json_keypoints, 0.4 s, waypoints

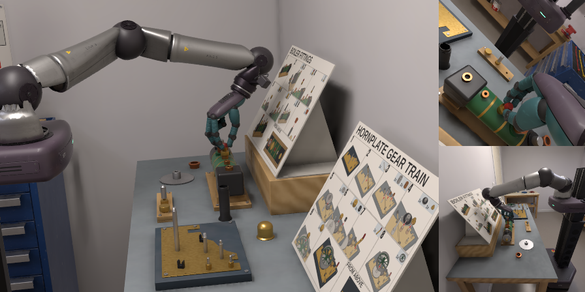R 537 201 136, 0 -1 -100, -98 -22 0, 9, tips 16 35 124, 24 59 126, 6 60 125, -10 43 56, -22 42 51. Base. Camera 416 -1392 584, 6 96 -27, 99 -8 -6
{"arm": {"points": [536.9, 202.0, 256.3, 551.1, 204.6, 136.3, 522.8, 198.2, 136.3], "thumb": [15.9, 35.5, 123.8], "index": [24.5, 59.1, 126.0], "middle": [6.3, 59.8, 124.6], "ring": [-10.0, 42.9, 55.6], "little": [-21.8, 41.6, 51.3]}, "base": [0.0, 0.0, 0.000]}

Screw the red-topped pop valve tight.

{"arm": {"points": [537.3, 202.7, 258.4, 550.9, 212.2, 138.4, 523.4, 192.4, 138.5], "thumb": [15.8, 32.0, 124.0], "index": [24.5, 62.3, 125.9], "middle": [6.3, 63.0, 124.7], "ring": [-10.3, 42.5, 55.8], "little": [-21.1, 40.8, 51.9]}, "base": [-0.1, -0.1, -0.001]}
